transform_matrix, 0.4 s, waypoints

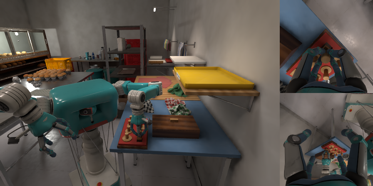R 497 -239 210, 6 42 -91, -72 65 24, 100, tips 0 -57 123, 56 0 123, 0 56 123, -56 0 123. L 512 116 70, 7 1 -100, 73 -68 4, 13, tips 0 11 122, 12 0 122, 0 -15 122, -13 0 122. Base. Camera 1018 -268 567, -73 57 -38, 62 78 -2
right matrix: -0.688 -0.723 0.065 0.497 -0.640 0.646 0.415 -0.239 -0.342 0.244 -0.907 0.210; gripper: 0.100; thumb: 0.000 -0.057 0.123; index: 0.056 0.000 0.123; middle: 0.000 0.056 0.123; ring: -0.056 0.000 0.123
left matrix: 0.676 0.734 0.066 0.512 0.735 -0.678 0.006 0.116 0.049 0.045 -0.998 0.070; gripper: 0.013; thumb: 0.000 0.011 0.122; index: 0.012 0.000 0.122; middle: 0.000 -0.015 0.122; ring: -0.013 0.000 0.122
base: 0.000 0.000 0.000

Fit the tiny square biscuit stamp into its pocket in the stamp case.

right matrix: -0.687 -0.724 0.066 0.497 -0.640 0.646 0.415 -0.239 -0.343 0.243 -0.907 0.210; index: 0.057 0.000 0.123; middle: 0.000 0.057 0.123; ring: -0.057 0.000 0.123
left matrix: 0.698 0.714 0.053 0.514 0.715 -0.699 0.008 0.116 0.043 0.032 -0.999 0.064; gripper: 0.000; thumb: 0.000 0.002 0.118; index: -0.003 -0.005 0.114; middle: -0.001 0.005 0.110; ring: 0.006 -0.005 0.111
